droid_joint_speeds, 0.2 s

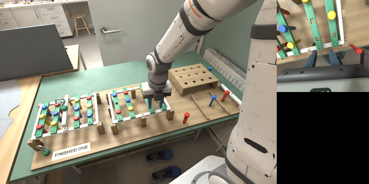R joints 5 13 131 0 35 18, 433 -29 142, 1 0 -100, -38 -92 -1, 36. Torso joints 543. Base. Camera 104 221 632, 63 -33 -70, -49 -87 -3

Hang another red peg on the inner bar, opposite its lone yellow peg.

[0.75, -0.15, 0.36, -0.04, -0.22, -1.07, 0.67, 0.000, 0.000, 0.000, 0.00]
